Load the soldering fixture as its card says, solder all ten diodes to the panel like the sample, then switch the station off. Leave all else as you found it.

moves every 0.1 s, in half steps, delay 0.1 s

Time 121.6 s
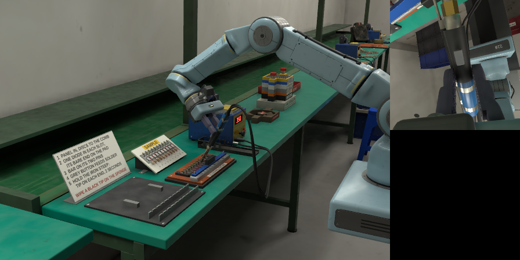C516 R518603601551567446573500568020e554530592

R500500500
hold
hold
hold
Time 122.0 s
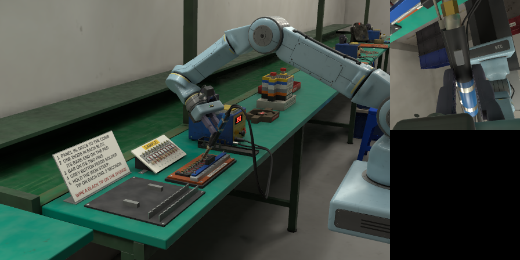C516 R518603601551567446573500568020e554530592

hold
hold
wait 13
R498492497
R496488490
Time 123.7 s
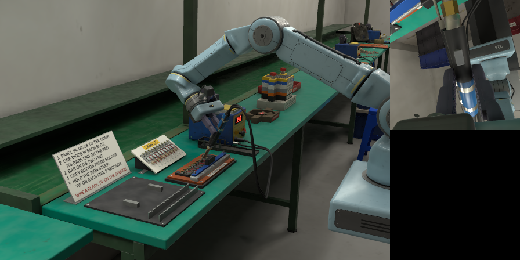C516 R518603601551567446573500568020e554530592

R491490482
R489498479
R490504485
R497508495
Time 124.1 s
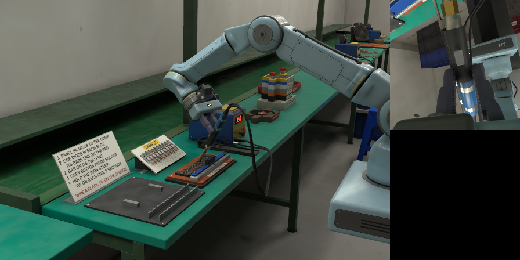C516 R517602598551567446573500568020e553529590

R500506500
hold
hold
hold
hold
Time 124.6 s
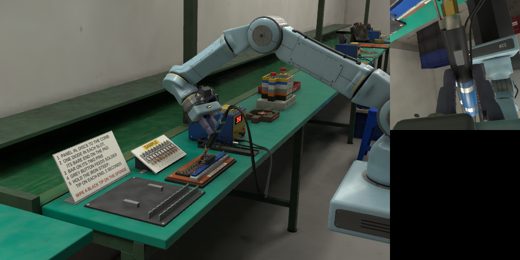C516 R516603597551567446573500568020e552529590

R502500499
R502502499
hold
hold
hold
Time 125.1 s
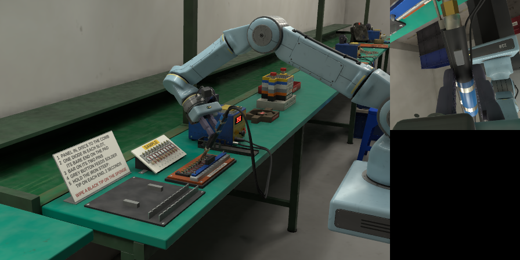C516 R517603597551567446573500568020e552529590

hold
hold
hold
hold
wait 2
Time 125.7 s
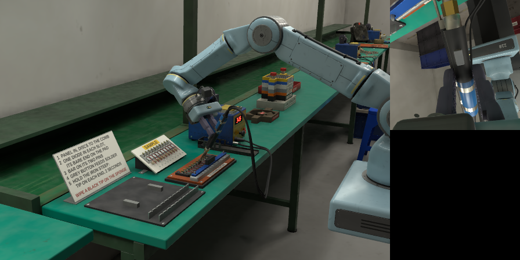C516 R517603597551567446573500568020e552529590

hold
hold
hold
hold
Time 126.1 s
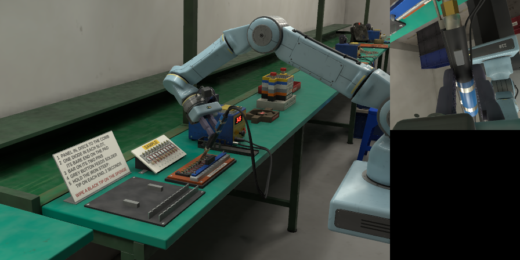C516 R517603597551567446573500568020e552529590

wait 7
R500488500
R502478503
R510476520
R520486539
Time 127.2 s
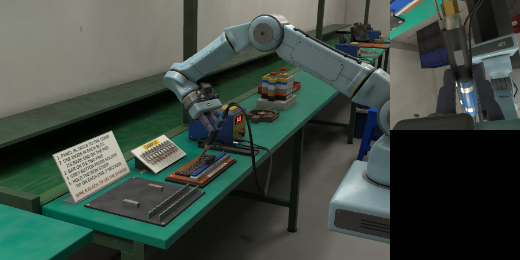C516 R517600598551567446573500568020e553528590

R530492564
R539496577
R541496581
R538496575
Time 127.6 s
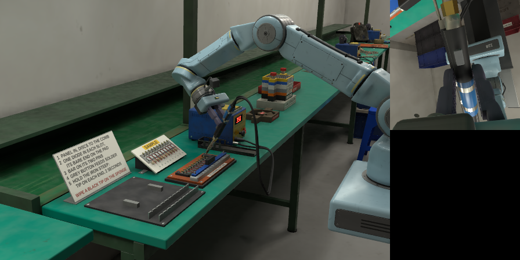C516 R525598615551567446573500568020e558529599

R531498556
R520500535
R508498516
hold
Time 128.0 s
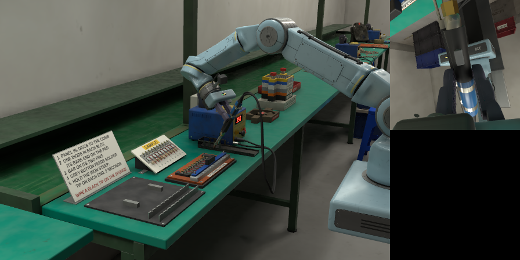C516 R530598624551567446573500568020e561531603

hold
hold
hold
hold
hold
